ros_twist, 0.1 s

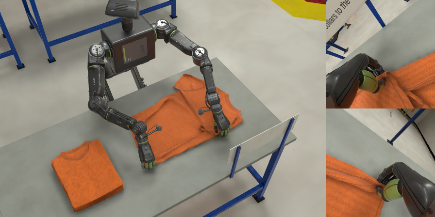R 686 -228 14, 0 1 -100, 99 -17 0, 8, tips 16 39 122, 21 60 124, 4 63 124, -12 62 122, -28 63 109. L 713 201 27, -7 -1 -100, -99 -8 7, 11, tips 16 -36 123, 21 -61 124, 4 -64 125, -13 -61 122, -28 -63 109. Base. Camera 1631 -672 1721, -56 31 -77, 50 87 -1

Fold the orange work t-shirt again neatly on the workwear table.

right_twist: {linear: {x: 0.000, y: 0.000, z: 0.000}, angular: {x: 0.00, y: 0.00, z: 0.00}}
right_gripper: {position: 0.000}
right_thumb: {thumb_x: -0.001, thumb_y: -0.024, thumb_z: 0.015}
right_index: {index_x: 0.000, index_y: 0.000, index_z: 0.000}
right_middle: {middle_x: 0.000, middle_y: -0.008, middle_z: 0.010}
right_ring: {ring_x: 0.000, ring_y: -0.016, ring_z: 0.000}
right_little: {little_x: -0.001, little_y: -0.017, little_z: 0.000}
left_twist: {linear: {x: 0.000, y: 0.000, z: 0.000}, angular: {x: 0.00, y: 0.00, z: 0.00}}
left_gripper: {position: 0.001}
left_thumb: {thumb_x: -0.007, thumb_y: 0.033, thumb_z: 0.010}
left_index: {index_x: 0.000, index_y: -0.013, index_z: 0.002}
left_middle: {middle_x: 0.000, middle_y: 0.000, middle_z: 0.000}
left_ring: {ring_x: 0.000, ring_y: 0.017, ring_z: 0.000}
left_little: {little_x: 0.000, little_y: 0.000, little_z: 0.000}
cmd_vel: {linear: {x: 0.000, y: 0.000}, angular: {z: 0.00}}
